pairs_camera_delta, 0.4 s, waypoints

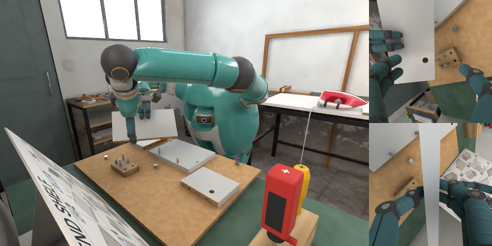R -145 -21 707, 17 89 -42, 24 -45 -86, 12, tips 0 -14 144, 12 15 146, -12 15 145. L -153 2 592, -9 53 84, 12 84 -52, 92, tips 0 56 146, 12 -53 146, -12 -53 146. Base. Camera 391, -3 -95 -32

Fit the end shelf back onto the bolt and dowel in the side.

R: position x=-70 y=-19 z=+53 grip=-12 thumb thumb_x=+0 thumb_y=+26 thumb_z=-15 index index_x=+0 index_y=-22 index_z=-10 middle middle_x=+0 middle_y=-21 middle_z=-10 | L: position x=+25 y=+46 z=+46 rotation rx=-20.0 ry=+12.4 rz=+5.2 grip=-28 thumb thumb_x=+0 thumb_y=-11 thumb_z=+0 index index_x=+0 index_y=+19 index_z=+0 middle middle_x=+0 middle_y=+19 middle_z=+0 | base forward=+0 left=+0 turn_left=+0.0
